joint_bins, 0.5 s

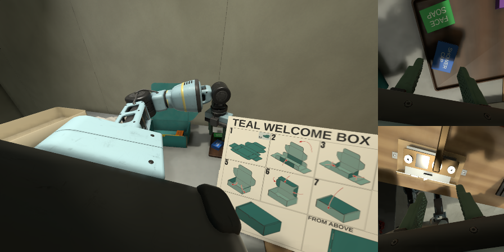R joints 157 52 -78 125 129 -106 81, 339 -213 1049, 0 1 -100, 0 -100 -1, 50. L joints 100 94 -56 109 88 -94 54, 412 552 877, 10 9 -99, 63 -77 0, 58. Torso joints 288. Base. Head 77 30. Camera 170 88 1214, 19 85 -50, 98 -22 0

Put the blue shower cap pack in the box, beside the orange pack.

128 128 128 128 128 128 128 115 127 125 128 128 127 128 125 134 128 128 128 128 128 128
